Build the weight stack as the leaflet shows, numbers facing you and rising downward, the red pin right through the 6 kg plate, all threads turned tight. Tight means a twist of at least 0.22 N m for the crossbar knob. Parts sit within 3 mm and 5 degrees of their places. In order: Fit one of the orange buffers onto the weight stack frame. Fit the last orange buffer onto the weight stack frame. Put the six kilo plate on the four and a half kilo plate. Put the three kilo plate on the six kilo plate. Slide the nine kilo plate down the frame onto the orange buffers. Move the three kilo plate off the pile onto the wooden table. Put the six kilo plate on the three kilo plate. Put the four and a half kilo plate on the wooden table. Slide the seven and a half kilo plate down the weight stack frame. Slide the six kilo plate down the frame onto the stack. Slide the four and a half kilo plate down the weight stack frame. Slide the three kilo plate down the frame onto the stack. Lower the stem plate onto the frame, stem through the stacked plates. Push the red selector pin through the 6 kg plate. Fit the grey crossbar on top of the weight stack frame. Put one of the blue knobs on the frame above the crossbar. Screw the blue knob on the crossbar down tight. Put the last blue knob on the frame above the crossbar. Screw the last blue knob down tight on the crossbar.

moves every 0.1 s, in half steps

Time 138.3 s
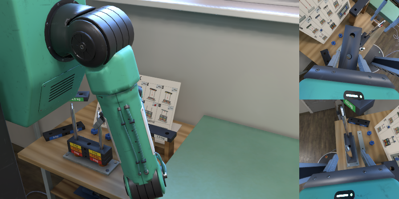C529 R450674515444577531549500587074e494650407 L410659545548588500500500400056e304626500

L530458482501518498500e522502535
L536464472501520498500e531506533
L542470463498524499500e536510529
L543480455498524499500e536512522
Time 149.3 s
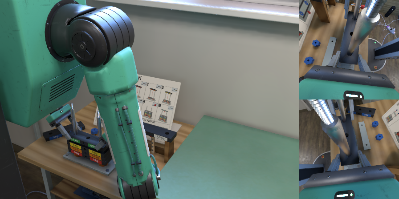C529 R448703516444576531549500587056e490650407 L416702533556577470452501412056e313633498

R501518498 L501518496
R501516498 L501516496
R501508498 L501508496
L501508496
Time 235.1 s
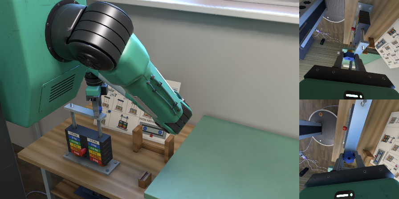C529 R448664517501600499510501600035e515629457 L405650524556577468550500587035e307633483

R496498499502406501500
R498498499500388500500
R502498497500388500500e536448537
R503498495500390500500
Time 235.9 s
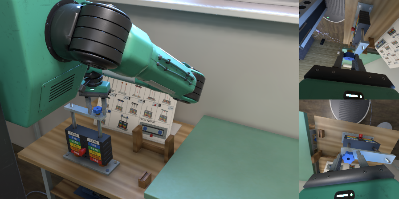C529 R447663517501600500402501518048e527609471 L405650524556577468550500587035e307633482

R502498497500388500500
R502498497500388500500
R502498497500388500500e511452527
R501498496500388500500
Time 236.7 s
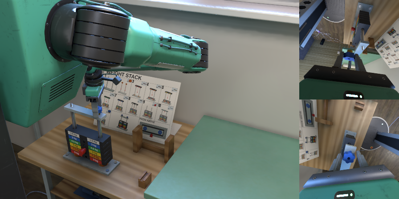C529 R447663517500600501502501400048e531589482 L405650524556577468550500587035e307633482

R502498497500388500500
R501498496500386500500
R501498496500388500500
R499498497500388500500
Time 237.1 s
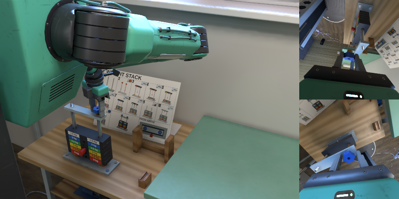C529 R447663517500600500568500427048e530581486 L405650524556577468550500587035e307633482

R501498498500388500500e494458520
R502500497500388500500
R502498497500388500500
R501498496499388502500
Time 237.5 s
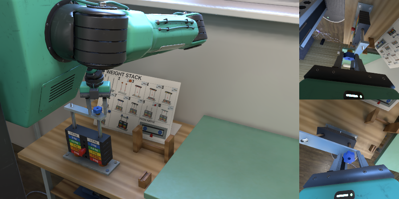C529 R447664517500600500600500502048e528573490 L405650524556577468550500587035e307633483

R501498498501394503500
R502498497500434500500e493476510
R501498496500476500500
hold
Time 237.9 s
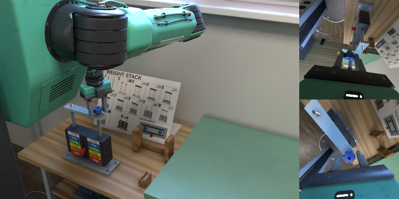C529 R447663517500600500581500558048e527568492 L405650524556577468550500587035e307633483

hold
R501498498
hold
R501498498500526500460
R499498497500570500460
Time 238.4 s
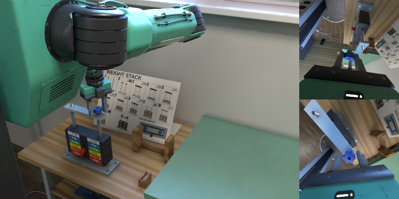C529 R447663517499600499585501553044e527569492 L405650524556577468550500587035e307633483

R499498497501600498460
R501498496501612498490
R501498496500614500490
R499498497500614500490e509532484
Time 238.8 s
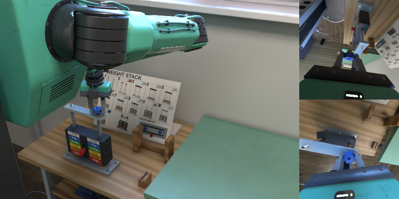C529 R447663517499600500597501477035e530576488 L405650524556577468550500587035e307633482

R499498497500612500500
R499498497500612500500
R499498497500610500500
R499498497500612500500
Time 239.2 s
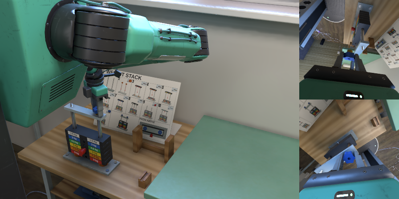C529 R447663517500600501549501413035e531584484 L405650524556577468550500587035e307633482

R499498497500614500500
R499498497500612500500e498538482
R499498497500612500500
R499496497500612500500
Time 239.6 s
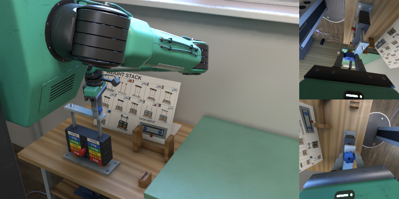C529 R447664517500600501467501406035e531593480 L405650524556577468550500587035e307633482

R499496497500612500500
R498496496500610500500e492540480
R498496496499612502500
R498496496499612502500
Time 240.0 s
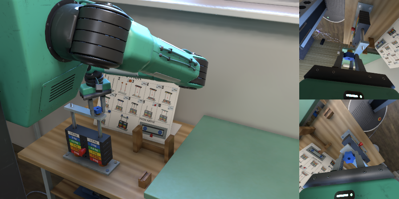C529 R447664517501600500408501461035e529603475 L405650524556577468550500587035e307633482

R498496496499612502500
R497496498499612502500e484544474
R497496498501612503500
R497494498502612501500
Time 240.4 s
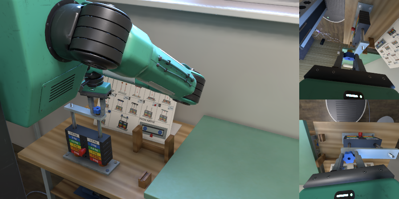C529 R448664517501600499409501542035e526613468 L405650524556577468550500587035e307633482

R497494498502612501500e474546470
R497494498502612501500
R496494499501612503500
R496494499502612501500e464546468
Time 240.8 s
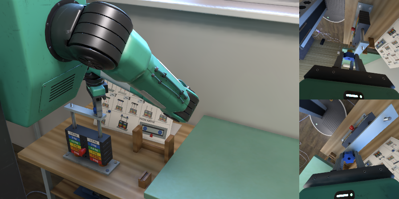C529 R448664517501600499470501595035e519624461 L405650524556577468550500587035e307633482

R496494499502586501500
R496494499502542501500
hold
R496494499502500501500
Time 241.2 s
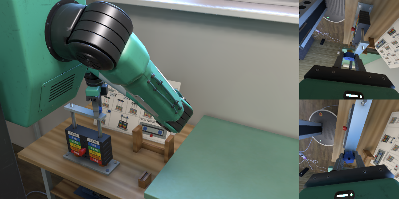C529 R448664517500600499510501600035e516628457 L405650524556577468550500587035e307633482

hold
R496494499502476501513
R496494499502434501500
R498496499502404501500e537454535
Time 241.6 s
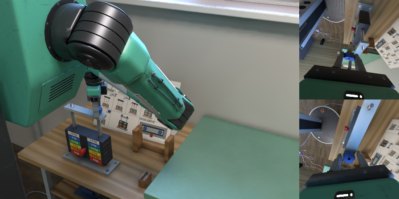C529 R447663517500600499488501599048e517626460 L405650524556577468550500587035e307633482

R502498497500394500500
R503498495500394500500
R501498496500394500500
R501498496500394500500e523452533
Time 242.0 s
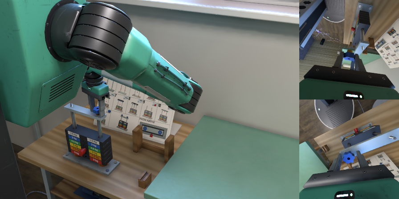C529 R447663517501600500421501562048e524616467 L405650524556577468550500587035e307633483

R499498497500394500500
R501500498500394500500
R502500497500396500500
R502498497500396500500e515452527
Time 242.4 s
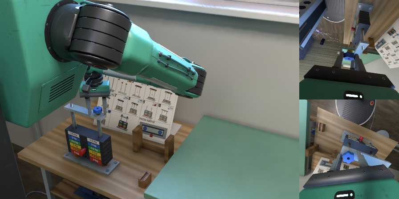C529 R447664517501600500401501488048e528606473 L405650524556577468550500587035e307633483

R501498496500394500500
R499498497500394500500
R501498496500396500500
R502498497500394500500
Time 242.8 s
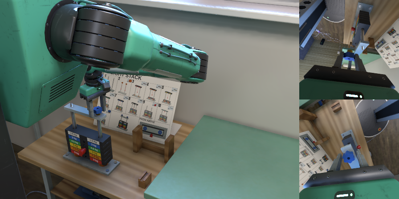C529 R447664517501600500439501421048e530597478 L405650524556577468550500587035e307633483

R501498498500394500500e503454524
R501498498500394500500
R499498497500396500500
R501498496500396500500
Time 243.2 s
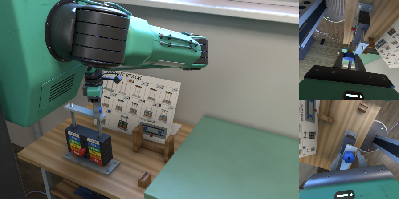C529 R447664517500600500503500400048e531588483 L405650524556577468550500587035e307633482

R502498497500396500500
R502498497500394500500e496460519
R502498497500396500500
R501498496500396500500
